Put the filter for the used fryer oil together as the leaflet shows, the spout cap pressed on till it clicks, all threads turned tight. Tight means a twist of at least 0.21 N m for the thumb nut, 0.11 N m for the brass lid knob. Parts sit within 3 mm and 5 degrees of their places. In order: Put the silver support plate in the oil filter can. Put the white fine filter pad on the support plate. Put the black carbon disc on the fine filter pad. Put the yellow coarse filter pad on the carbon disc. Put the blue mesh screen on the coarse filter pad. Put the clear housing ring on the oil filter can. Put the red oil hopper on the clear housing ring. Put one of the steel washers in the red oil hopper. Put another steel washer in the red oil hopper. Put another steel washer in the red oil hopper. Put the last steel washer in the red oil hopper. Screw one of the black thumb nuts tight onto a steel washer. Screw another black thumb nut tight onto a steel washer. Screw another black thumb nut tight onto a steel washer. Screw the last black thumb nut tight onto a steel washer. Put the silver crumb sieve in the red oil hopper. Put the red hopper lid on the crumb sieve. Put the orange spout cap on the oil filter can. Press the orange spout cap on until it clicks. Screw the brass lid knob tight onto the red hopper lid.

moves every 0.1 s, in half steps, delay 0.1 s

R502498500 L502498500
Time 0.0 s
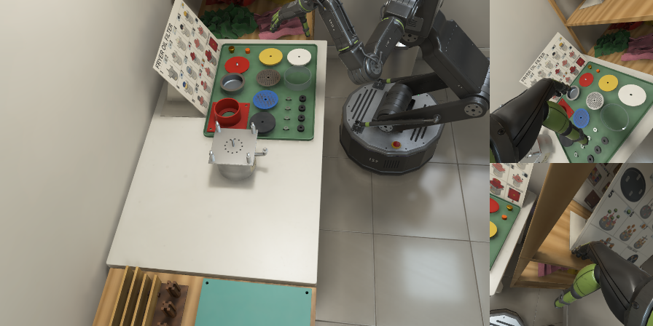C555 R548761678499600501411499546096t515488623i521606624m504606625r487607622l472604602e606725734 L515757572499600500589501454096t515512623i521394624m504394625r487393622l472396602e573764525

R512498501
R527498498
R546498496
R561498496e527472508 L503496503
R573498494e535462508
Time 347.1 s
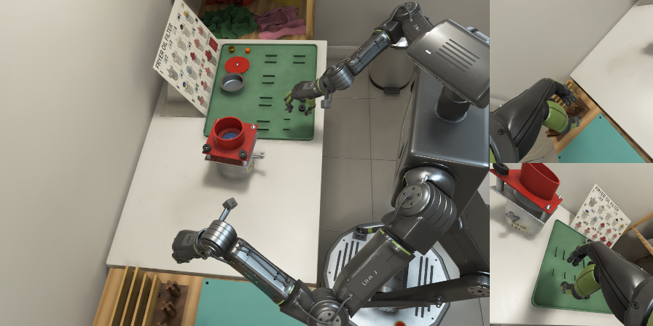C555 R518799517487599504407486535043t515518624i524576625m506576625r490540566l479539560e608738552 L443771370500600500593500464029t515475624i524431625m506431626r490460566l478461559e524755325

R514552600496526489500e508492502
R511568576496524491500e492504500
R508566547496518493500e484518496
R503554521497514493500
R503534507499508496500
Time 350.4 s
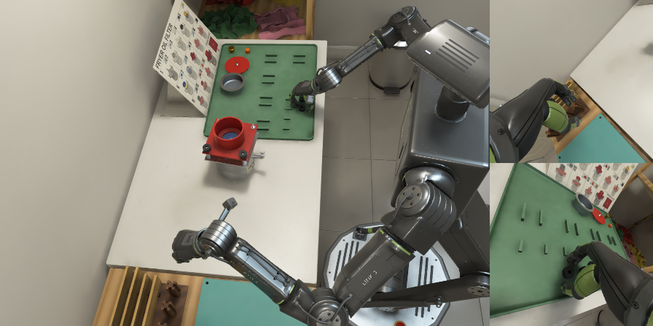C555 R522826542500600500419500559043t515518624i524576625m506576625r490540566l479539560e607742551 L443771370500600500593500464029t515475624i524431625m506431626r490460566l478461559e524755325

Rt500511500i500488500m500488500
hold
Rt500511501i500488500m500488500
Rt500502501
Rt500502499i500498499m500498499
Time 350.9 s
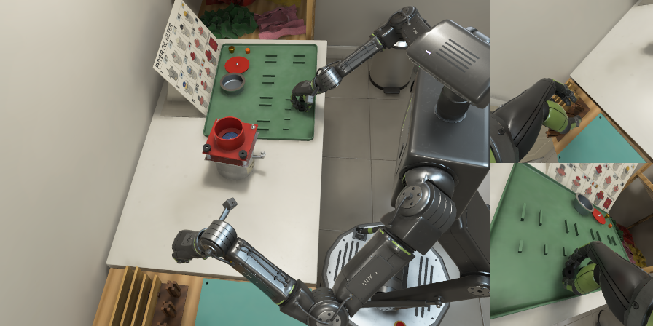C555 R522826542500600500419500559023t515527625i524564626m506565626r490540566l479539560e607742551 L443771370500600500593500464029t515475624i524431625m506431626r490460566l478461559e524755325

Rt501514496i499494498m500494497r500500498l500500498
Rt502522492i498491497m499491496r500500497l501500497
R502498499t502520493
Rt502519494i498489497m499490496r500500497l501501497
Rt502517495r500500497
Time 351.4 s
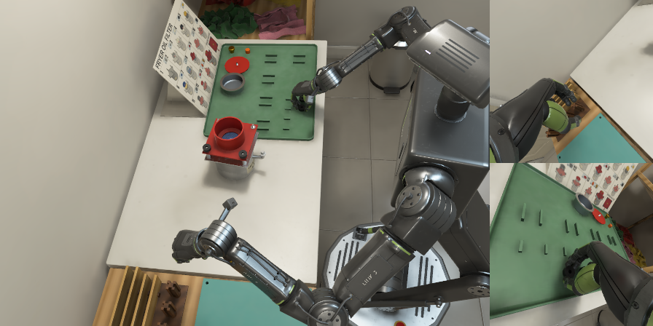C555 R522826542500600500419500559019t515530623i524564625m506564625r490540563l479539557e607742551 L443771370500600500593500464029t515475624i524431625m506431626r490460566l478461559e524755325

Rl500500498
Rr500500497l500500498 Lt504498500i500496501m500499500
Rm500491497l500500498 Lt528485497i502477500m501488503r500501505l500500501
Lt547465485i503451491m500456501r498491534l500500516
Rt501518494i499490497r500501498l500501498 Lt546448469i502441479m499438492r493449553l493478540
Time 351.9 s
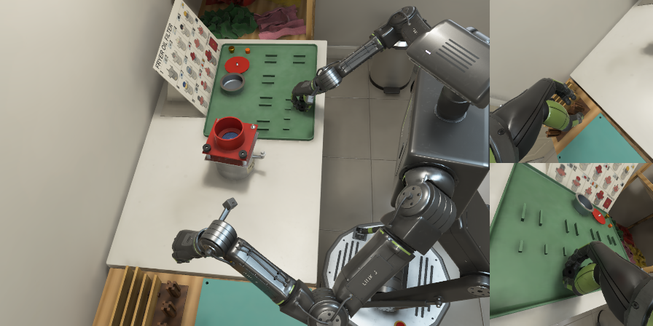C555 R522826542500600500419500559019t515529624i524563625m505563625r490540559l479540554e607742551 L443771370500600500593500464032t532468624i525418626m506424628r490460570l478461560e524755325

Lt521440457i501453476m498433475r493405532l483435536
Lt493451462i500473480r495411502l479423512
Rr499501498l500501499 Lt489474479i500488489m499480484r499448482l487440487
Lt493493496i500497497m500496496l496475485
Lt499505506i501505506m500520513r500506504l500494495
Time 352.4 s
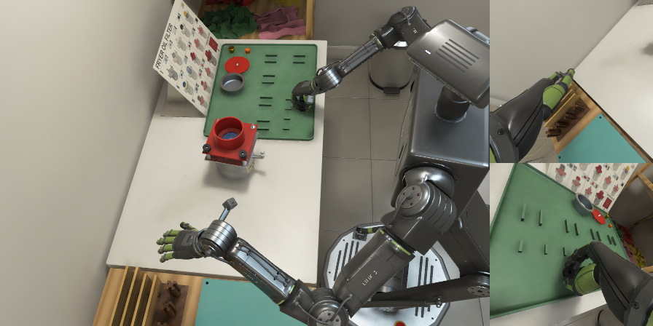C555 R522826542500600500419500559019t514529624i524563625m506563625r490541557l478541552e607742551 L443771370500600500593500464030t560399576i527359599m505349605r483363605l459383591e524755325

Rt502518495r500502499l500500499 Lt492512514i502519516m500576519r503554517l503522513
Lt483517516i502525518m501606482r506594490l512565509
Lt475517512i502519512m501584445r506587451l518580476
Li501510505m501538445r504547443l513556453
Lt489505501i500507504l508518460
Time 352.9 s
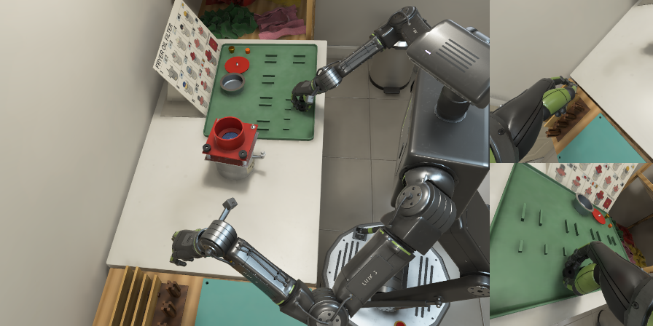C555 R522826542500600500419500559019t514529624i524562625m506563625r490543555l478542551e607742551 L443771370500600500593500464000t539418594i529383618m506460581r489462583l473457585e524755325

Lt497503500i499506503m500500493l503501484
Lm500499495r500499494l501499495
R502488500t503516496i498491498m500492497 L504498507501502502500i500502501
R502472500t503514496i498492497m501493497 L509500523503506505500r500498496
R499450496500498502500t502512497i498493498 L516504545504510509500l500500499
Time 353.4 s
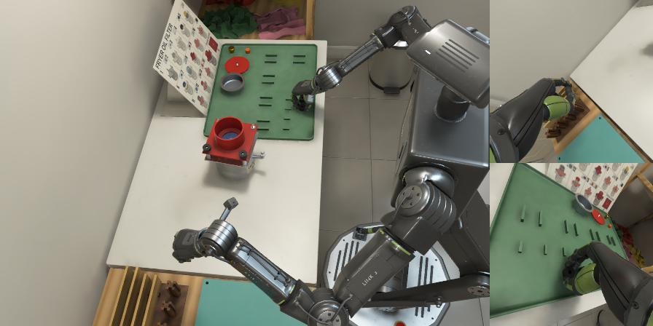C555 R522825543500600500419500559019t515529624i524563626m506563625r490543555l478542551e607742551 L443771371499600501593501463000t533422594i529390621m505460564r490463560l478462555e524756325

R494430490500496500500t501511497m500494498 L524510565505516513500
R482412479500496500500t501511497i499494498m500495498 L530514585509520516500
R466402461500496500500t501511497 L536516601510524519500
R451404446500496500500 L538518611513528522500
R438414430500494500500t501512497e433504495 L539520616515528522500
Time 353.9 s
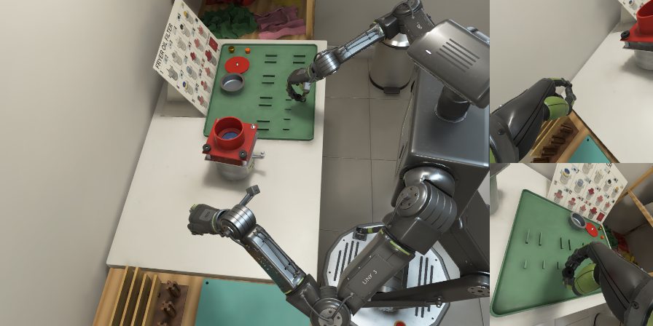C555 R516803536500600500417500556020t515528624i524563625m507563625r490543555l478542551e608736552 L450774394485598509583517448000t533422595i529390621m505460564r490462558l478463555e527763329

R428428420500494500500 L540522618516528520500
R421440414500496500500t501513496 L540522618518530519500
R418448409500496500500 L538524620520530519500
R418454409500494500500 L533526614520528519500
R420456410500494500500i498493498m499494498 L526536611521528517500
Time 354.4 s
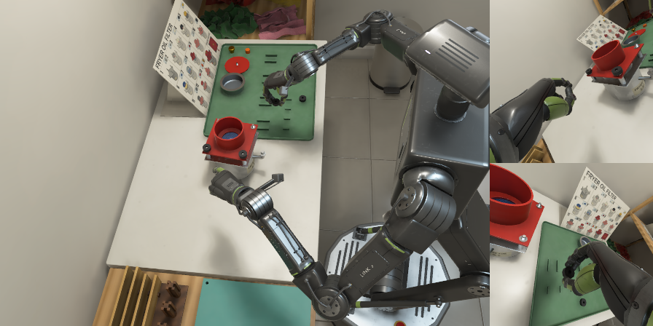C555 R495786514500600500415500552020t515528624i524563625m507564625r490543555l478542551e584740547 L460781428473591531561541432000t533422595i529390621m505460564r490462558l478463555e531775340

R427460417500496500500t501514497i498492498m499493498e402496446 L514546598519526515500
R440470433t501515496m500493497e423492451 L503550577516522512500
R458486451500498502500e447498461 L492546554513514507500
R478500472t501514496 L489534530509508504500
R494506488 L495518513
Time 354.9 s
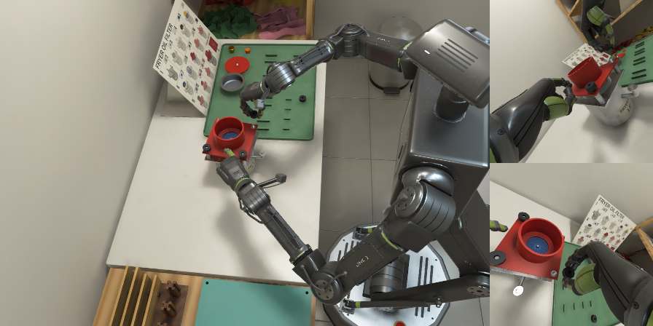C555 R479779496500600500413500550020t515528624i524563626m506563625r490543555l478542551e560741534 L461792449471583548543556429000t533422595i529390621m505460564r490462558l478463555e531780351

R500504498t501512497i499493498m500494498 L497504503
L502502500
R502500500
R502500500
Rm500495498 L500498500
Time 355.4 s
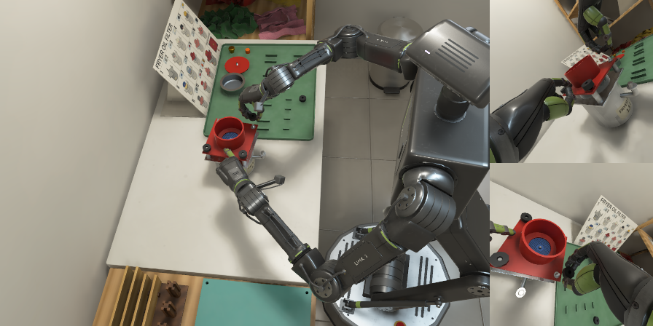C555 R478780495500600499413500549020t515528624i524563626m507563625r490543555l478542551e559741533 L460795451471582550541558430000t533422595i529390621m505460564r490462558l478463555e531780352

Rt501511497
hold
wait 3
L503498495
R502498499
hold
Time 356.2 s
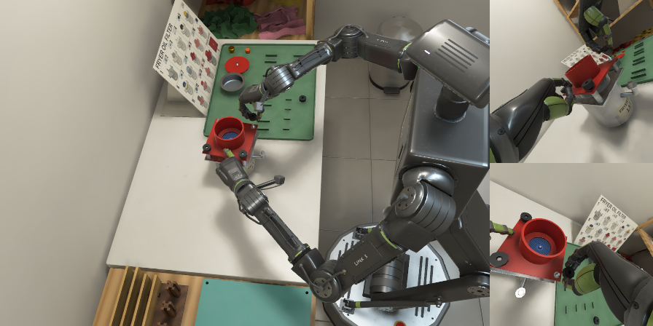C555 R478780495500600499413500550020t515528624i524563626m507563625r490543555l478542551e559741533 L460795451471582550542557429000t533422595i529390621m505460564r490462558l478463555e531780352

hold
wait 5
R501504494
R501510488501500502500
R499512487501500504500
R500510490
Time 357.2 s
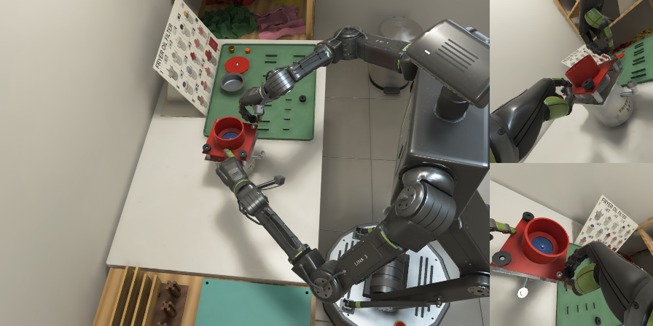C555 R478782493499600500413499549020t515528624i524563626m507563625r490543555l478542551e559742532 L460795451471582550542557430000t533422595i529390621m505460564r490462558l478463555e531780352

R501506494
R503506497
R502504499
R502504500
R502502500
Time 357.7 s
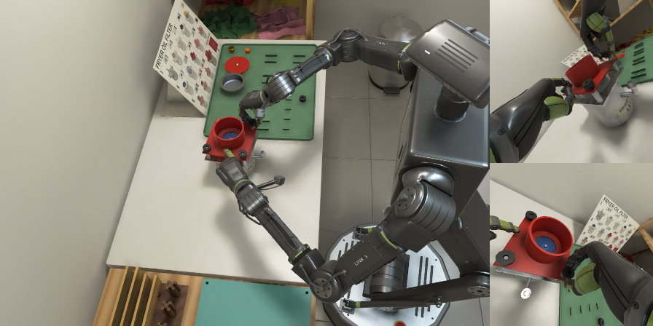C555 R478784493498600500413498549020t515528624i524563626m507563625r490543555l478542551e559744532 L460795451471582550542557430000t533422595i529390621m505460564r490462558l478463555e531780352

R502502500
R502502499
R502504499
R500506498500500498500
R500506500501500496500
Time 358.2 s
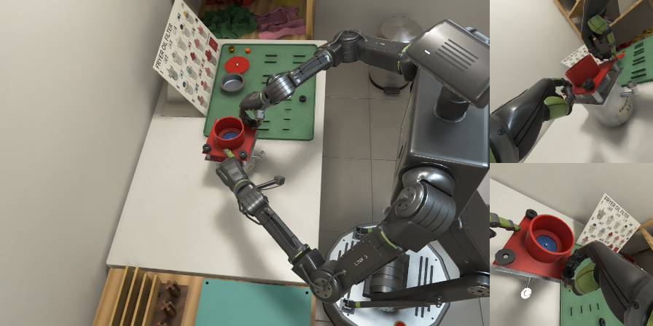C555 R478786493498600500413498550020t515528624i524563626m507563625r490543555l478542551e559745531 L460795451471582550542557430000t533422595i529390621m505460564r490462558l478463555e531780352

hold
hold
R500500500500542498500t501513496i499494498 L497506503
R500500500500584498500e448512441 L494516509
R498500500500598500500 L494520507
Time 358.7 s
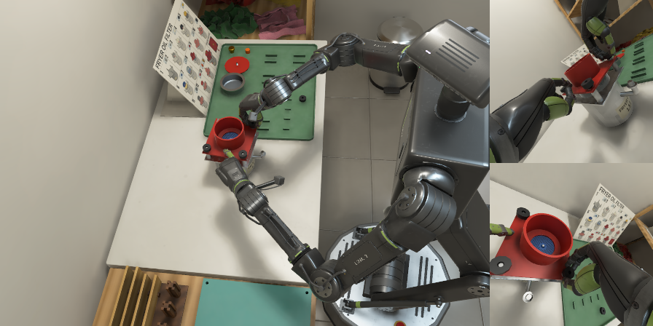C555 R478787493500600500426500567020t515528624i524562625m507563625r490543555l478542551e556745528 L459796451471582549542557429000t533422595i529390621m505460564r490462558l478463555e531779352

R498500500502600500500t502515496 L497516503
R500500498500602500500t504517495i499494498m499494498e440480424 L501514502
R500500498500596498500t504514497i499496499m499495499e441432443 L501514502
R500500500502560500500t501504499i500498499m500498499e461442466
R500498500502516500500t500498500i500501500m501500500
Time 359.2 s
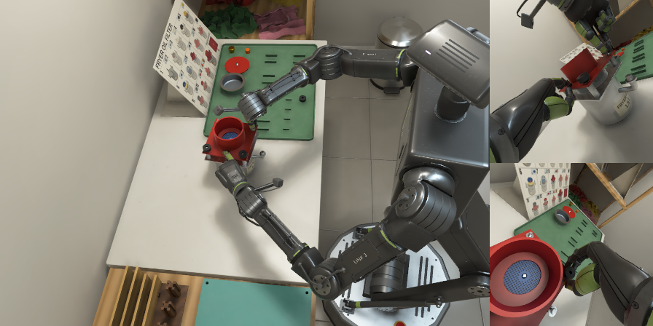C555 R477787492500600500504500600020t513528624i524562625m506564625r490543555l478542551e541741510 L458801452471581550542558430000t533422595i529388621m505460564r490462558l478463555e530780354

R500498500498460500500t500495500i500503500m501502500e511472533 Li500503501
R500500500498414501500m500502500
R504500501498394501500e547472583 Li499504501
R506498499498390500500t500501500
R506496499498390500500t501501500i500503500m500502500r500499502l500499501 Li499504502
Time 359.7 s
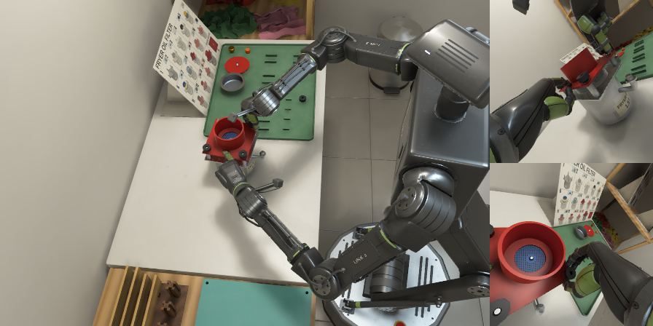C555 R477787492500600500448500585027t513523624i524565625m506566625r490543555l478542551e546733521 L458801452471581550541558430000t533422595i529388620m505460564r490462558l478463555e531780354

R504496501498398500500t502505500i500497500m500496500r500497511l501497509
R502496500500434502500t502504501 Li500505502
R500496500500482502500l501499507
R500500498498540500500t501504499i499498499m500498499r500500502 L500504498
R500500498500586500500t502515496i498494498m499494497r500500498l500501498 Li500505502
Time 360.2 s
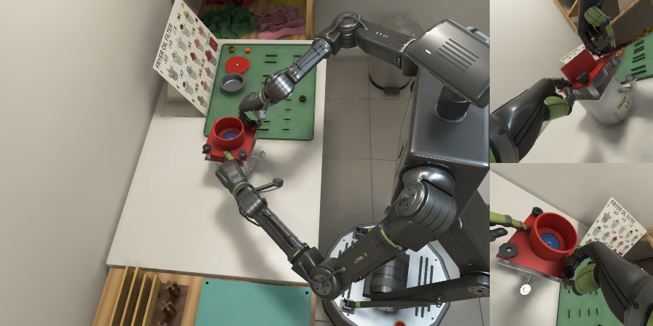C555 R478787493500600500411500546023t514526625i524564625m507564626r490540566l479539559e557731534 L458800452471581550541558430000t533422595i528389621m505460564r490462558l478463555e530780354

R498498500502608500500t503523492i498490496m499490495r500500497l501500497
R498498500502612500500t503521493i499490497r500500497l501500497e437516418
R498498500500612500500t504522493m500490496r500500497l501501497e438498414
R498498500502604500500t503516495i499493498m500492497l500500498e443478417 Li500506502
R500498500502568499500t501505499i499498499m500497499r500500501l500500501e464474444
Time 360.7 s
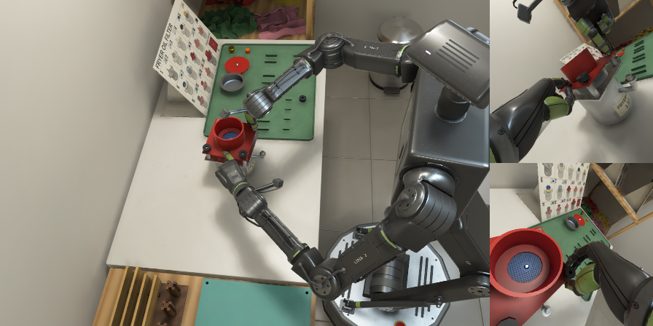C555 R477787492500600499489501599020t513528624i524562625m506564625r490540562l479540556e543735516 L458800452471581550541558430000t533422595i529389621m505460564r490462558l478463555e530780354

R500496500500520500500t501498500i499502500m500501500e486478482 Li500506502
R500496500500462502500t501497500i500503500m500502500e512474529
R502498500500414502500i500502500 Li499506502
R506498501498394500500 Li499507502
R506498501498392500500 L502504499496500499500
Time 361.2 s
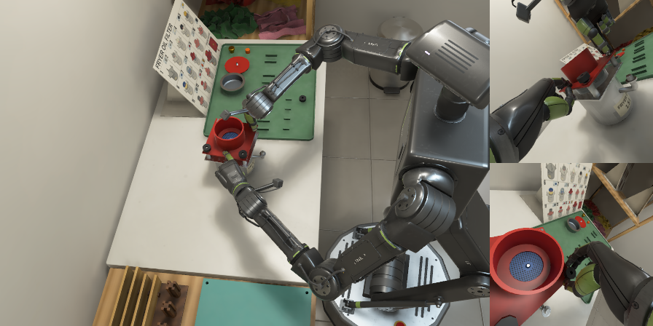C555 R477787492500600500476499597025t513526624i524565625m506567625r490540564l479539557e542728517 L458800452471581551541559430000t533422595i529389621m505460564r490462558l478463555e530780354

R504496501500392502500 L502504499
R502496500500398502500t502504501i500498501m500496500r500500502l500500503
R502496500500434500500
R502498500498482500500i500497500m500496500r500500502l500500502 Li499507503
R500500498498542500500t501505499m500498499e476500478
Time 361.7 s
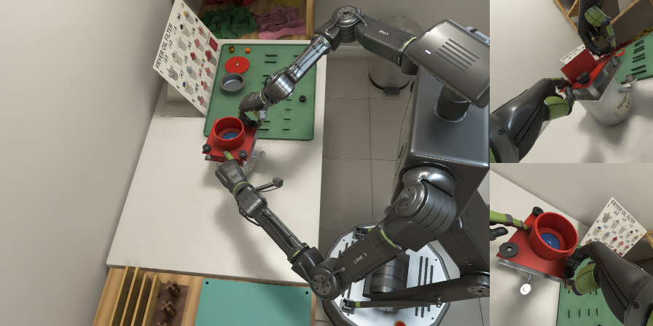C555 R478787493500600501409500541023t515527625i524565626m506565625r490540565l479539560e556726534 L458800452471581550541558430000t533422595i529390621m505460564r490462558l478463555e530780354

R499500498500588500500t501515495i499493497m500494497r500500498l500500498
R499500498502608500500t502522493i498490497m500491496r500500497l501500497
R498498500502612500500t503519494i499492498m500492497e438518420
R498498501502612499500t504519494i499491498m500491497r500500497l501501497
R498498501502602499500t504514496i499494498m500493498l500500498e450502416 Li500507502
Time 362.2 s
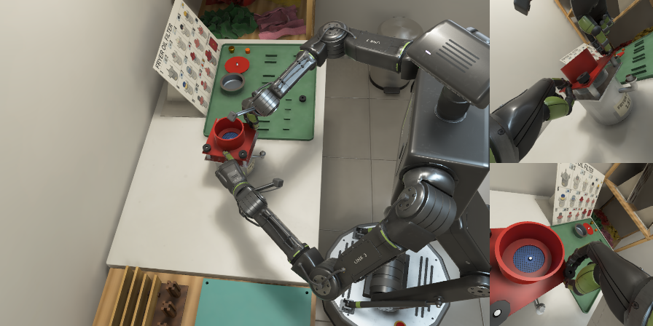C555 R477787492500600500469500595019t512529624i524563625m506564625r490540563l479539557e545729521 L458800452471581550541558430000t533422595i529390622m505460564r490462558l478463555e530780354

R500498500502566500500t502505499i499499499m500498499r500500501l500500501e468486445
R500498500500528500500t501499500i499502500m500501500
Rt501497500i500504500m500503499
Rt501497500
hold
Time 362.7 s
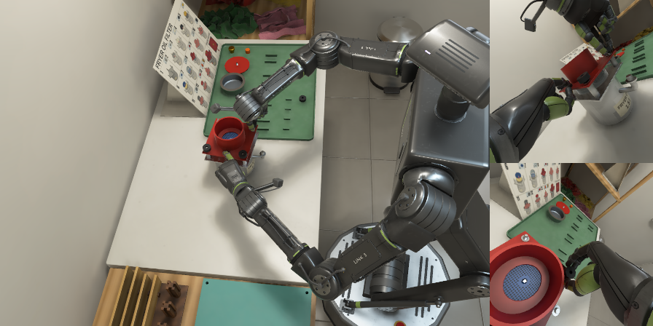C555 R477787492500600500509500600024t512526624i524566625m506566625r490540564l479539557e538728510 L458800452471581550541558430000t533422595i529390621m505460564r490462558l478463555e530780354

hold
R502496500500454500500e515486532
R504496501500408502500
R506496501500392502500e547474579
R506498501498392500500t501500500m500501500r500500501l500500501 Li498507502
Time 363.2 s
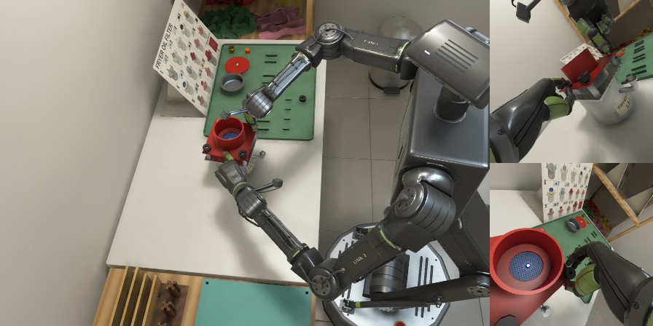C555 R477787492500600500466500594027t512525624i524567625m506567624r490540564l479539557e542726517 L458800452471581550541558430000t533422595i529390621m505460564r490462558l478463555e530779354

R504498499498390500500i500501500e562480576
R504500499498398501500t503504501i500497501m500497501r500500502l500500502 L502506499
R502496500500436502500m500497501
R500496500500482502500t502504500i500496500m500496500
R499500498500540500500t501504499m500499500e475502476 Li500507503
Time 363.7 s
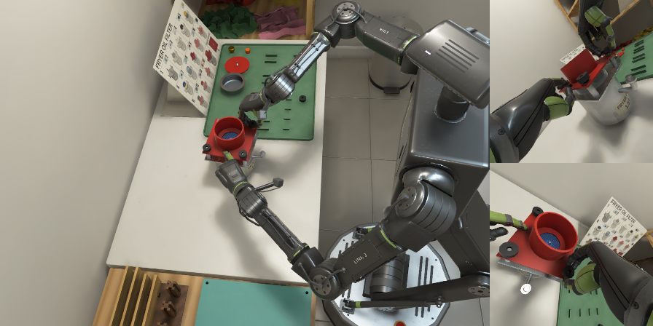C555 R478787493500600501409500541023t515527625i524566626m506565625r490540566l479539559e556721534 L459800453471581550541558430000t533422595i528390621m505460564r490462558l478463555e530780354

R499498498500588500500t501512496i499494498m500496498r500500498l500500498
R499498498500608500500t503519494i498491497m499493497r500500497e438514430
R498498500502612500500t504520494m499492497l501500497
R498496501502614499500i499491497r500500497
R498496501502606499500t504515496i499493498m500494498e453522417 Li500507502
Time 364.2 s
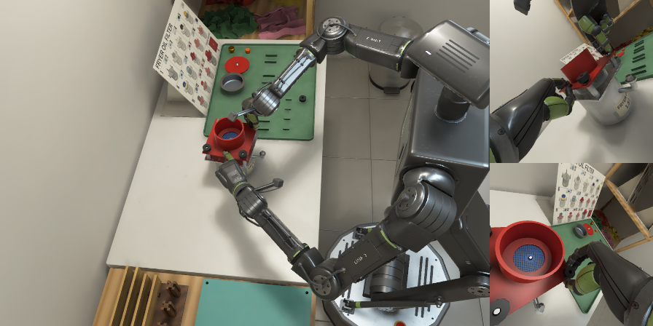C555 R478787492500600500468500595020t513529624i523564625m506564624r490540563l479539557e544724521 L459800452471581550541558430000t533422595i529390621m505460564r490462558l478463555e530780354

R500498500502568500500t501505499i500498500m500498500r500500501l500500501
R500496500502520500500t500499500i500502500m500501500
R502496500500462500500t501497500i500503500m500503500
R502498500498414501500e531478561
R504498501498396501500
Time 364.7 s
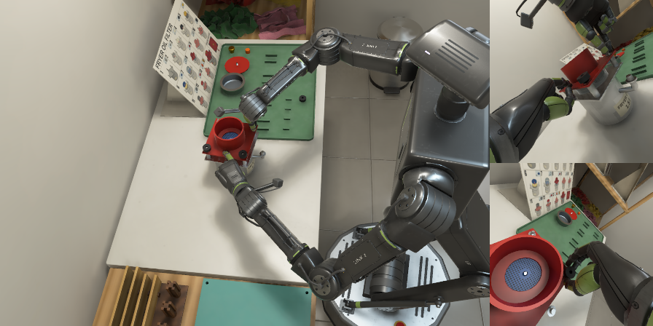C555 R477787492500600500486500599025t512527624i524566625m506566625r490540563l479539558e539727513 L458800452471581550541558430000t533422595i529390621m505460564r490462558l478463555e530780354

R504498501500390502500
R504498501500390500500e562482576
R504498501498398500500t502505500i500496500m501496500r500500503l500500502
R502496500498436501500
R500496500500484502500i500496500m500496500
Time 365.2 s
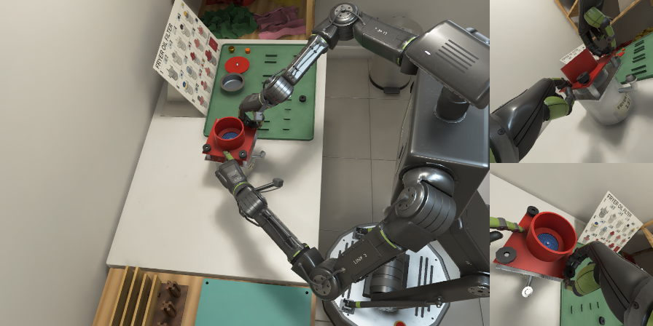C555 R478787493500600500410500544024t514527624i524566625m506566625r490540565l479539559e554722533 L458800452471581550541558430000t533422595i529390621m505460564r490462558l478463555e530780354

R500498500500542500500t501509498i499496499m500497499r500500499l500500499e471500473 Li499507502
R499498498500588500500t501519494i498492497m499493496r500500497l500500497
R499498498500608500500t502524492i498490496m500491495
R500498500502610500500t503521493i499492497m500492496r500500497l501501497e440518422
R500498502502612499500t505521494i499491498m500490497r500500497
